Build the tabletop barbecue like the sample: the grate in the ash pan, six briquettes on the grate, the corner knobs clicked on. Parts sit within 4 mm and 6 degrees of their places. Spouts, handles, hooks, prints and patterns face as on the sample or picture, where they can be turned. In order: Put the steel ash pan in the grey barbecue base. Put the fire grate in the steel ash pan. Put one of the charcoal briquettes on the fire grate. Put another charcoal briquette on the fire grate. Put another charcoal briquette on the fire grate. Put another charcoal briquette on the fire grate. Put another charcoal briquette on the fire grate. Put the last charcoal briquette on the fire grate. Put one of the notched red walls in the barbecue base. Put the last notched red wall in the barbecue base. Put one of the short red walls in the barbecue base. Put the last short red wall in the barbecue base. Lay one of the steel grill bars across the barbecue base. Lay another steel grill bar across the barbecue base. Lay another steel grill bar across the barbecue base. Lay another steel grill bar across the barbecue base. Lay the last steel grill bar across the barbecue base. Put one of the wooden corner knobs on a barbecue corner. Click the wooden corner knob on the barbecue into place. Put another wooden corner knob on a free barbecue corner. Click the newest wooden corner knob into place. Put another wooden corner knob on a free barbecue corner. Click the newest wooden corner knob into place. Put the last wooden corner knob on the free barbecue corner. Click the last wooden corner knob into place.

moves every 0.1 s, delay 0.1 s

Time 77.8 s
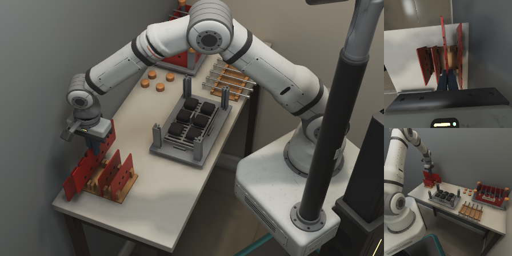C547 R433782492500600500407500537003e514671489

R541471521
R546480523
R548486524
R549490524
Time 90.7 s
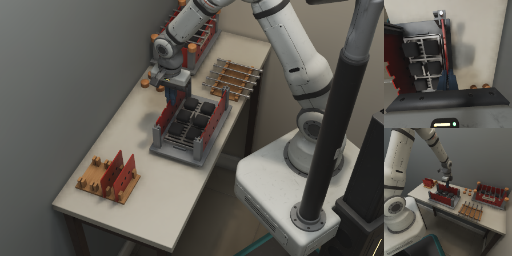C547 R483794547500600500407500537003e533662517

hold
R501499500
hold
R500500500500500500519
hold
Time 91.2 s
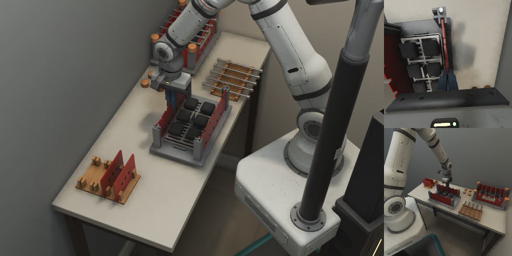C547 R483795546499600500407500537003e533662517

hold
hold
hold
hold
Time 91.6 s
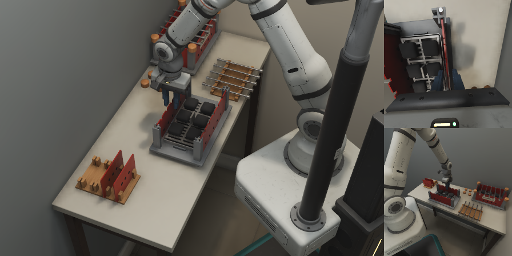C547 R483795546499600500407499537022e533663517

R500498500
R500490500
R500479499
R496469493
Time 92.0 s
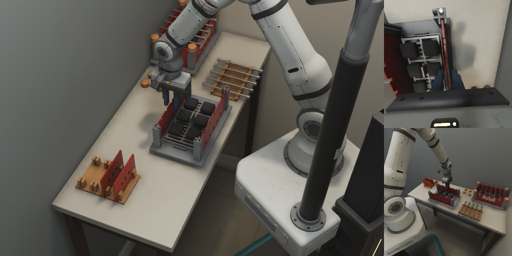C547 R483792546499600500407500537022e535660515

R490466485
R481476473
R475490464
R472500459
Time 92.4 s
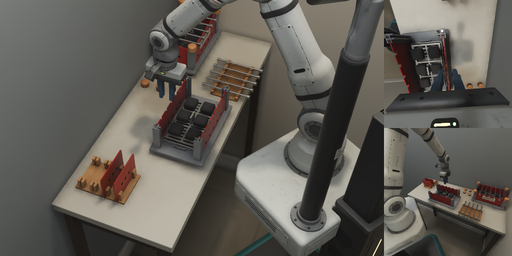C547 R477781538499600500407499537022e537657508

R471503458
R472505458
R472507458
R472508458
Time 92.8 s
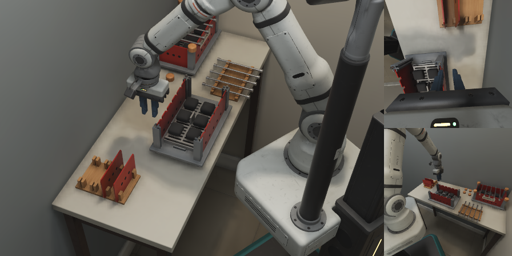C547 R465782520500600500407500537022e530660500

R471508459
R472509459
R472510459
R473511460
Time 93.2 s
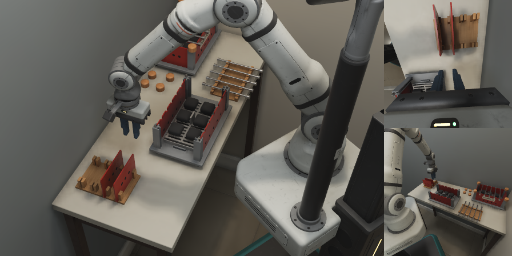C547 R453786502500600500407500537022e521666493

R475510463
R480508471
R486506480
R493503490
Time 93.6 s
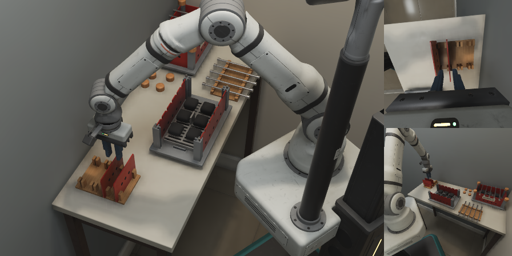C547 R443790488500600500407500537022e514671487

hold
hold
hold
hold
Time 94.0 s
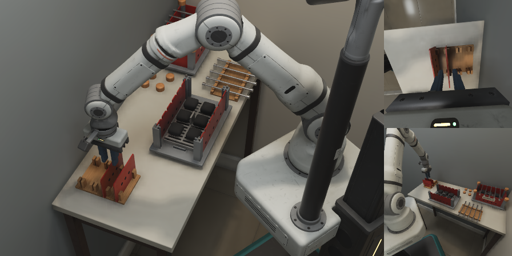C547 R442791486499600500407500537022e514672486

R500511500500499500500
R500523500
R500527500
R500522500
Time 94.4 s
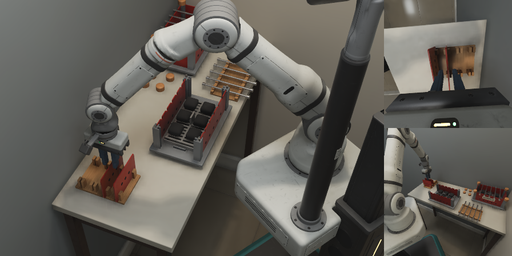C547 R442797486500600500407500536022e510675486

R501512500
hold
hold
hold
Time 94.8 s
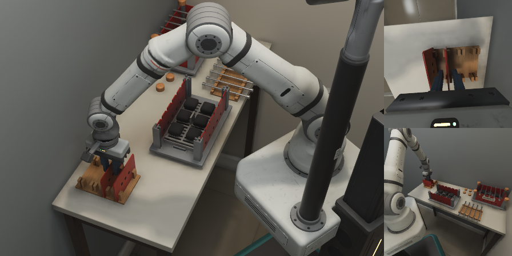C547 R442801486499600500407500536022e509677486

hold
R500500500500500500478
hold
hold
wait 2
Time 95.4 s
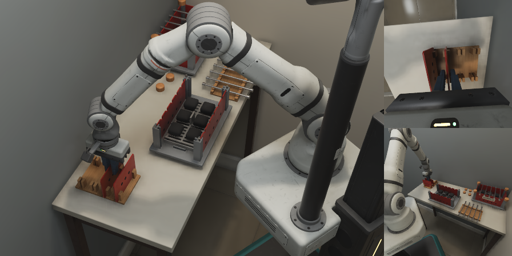C547 R442801486499600500407500536003e509677486

hold
R500498500
R500488500
R500475500
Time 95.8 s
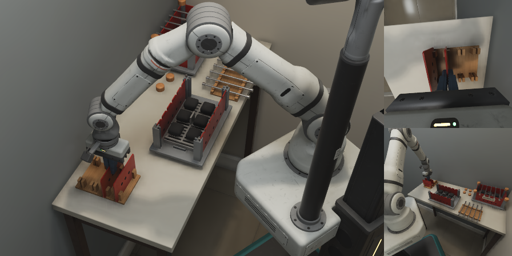C547 R442800486500600500407500536003e509676486

R500463500500501500500
R501457500500503500500
R502462501500508500500
R504470502500514500500
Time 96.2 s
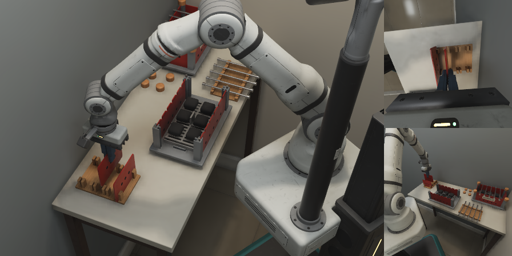C547 R442784486499600500409500541003e517668486

R508476505500518499500
R511479507500519500500
R515482508500518500500
R517484509500518500500
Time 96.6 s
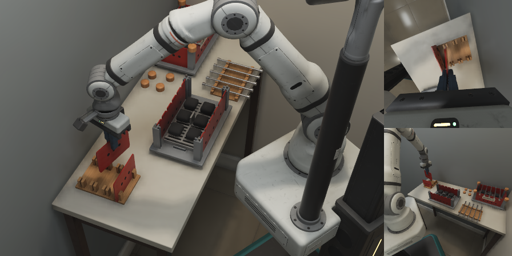C547 R447775489499600500423500564003e524663488

R518486510500518500500
R519488511500518500500
R521491511500518500500
R521493511500518499500
